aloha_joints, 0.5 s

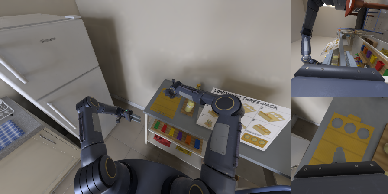R joints 4 62 29 67 -67 43 -144, 705 -82 78, 49 9 -87, 18 -98 0, 0. L joints 32 73 9 73 39 90 -56, 457 142 13, -23 -97 0, 0 0 -100, 40. Torso joints 537. Camera 54 15 703, 69 13 -72, 18 -98 0
[0.563, 1.274, 0.160, 1.275, 0.676, 1.576, -0.976, 0.36, 0.066, 1.074, 0.505, 1.167, -1.173, 0.755, -2.510, 0.00, 0.537]

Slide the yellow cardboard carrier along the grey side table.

[0.563, 1.293, 0.159, 1.257, 0.673, 1.576, -0.978, 0.36, 0.061, 1.218, 0.515, 0.993, -1.105, 0.856, -2.632, 0.00, 0.538]
